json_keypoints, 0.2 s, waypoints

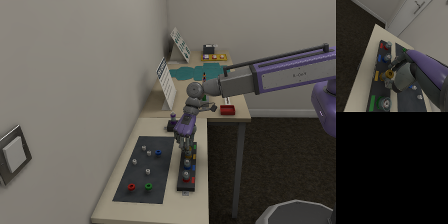R 624 196 65, 1 -2 -100, 22 98 -1, 31, tips 15 25 121, 24 71 123, 7 71 123, -9 31 78, -18 32 70. Base. Camera 423 1030 671, 28 -84 -46, -96 -29 -6
{"arm": {"points": [622.9, 198.0, 184.8, 618.2, 171.2, 65.2, 629.5, 221.1, 64.5], "thumb": [14.9, 24.6, 121.4], "index": [23.8, 70.6, 122.6], "middle": [6.6, 70.7, 122.9], "ring": [-8.6, 31.1, 78.3], "little": [-18.4, 32.4, 70.4]}, "base": [0.0, 0.0, 0.000]}

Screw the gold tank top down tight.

{"arm": {"points": [623.9, 196.7, 185.3, 631.5, 171.9, 65.4, 616.8, 220.9, 65.3], "thumb": [14.8, 24.7, 121.4], "middle": [6.6, 70.8, 122.9], "ring": [-8.6, 31.0, 77.8], "little": [-17.4, 32.5, 70.0]}, "base": [0.1, -0.1, 0.000]}
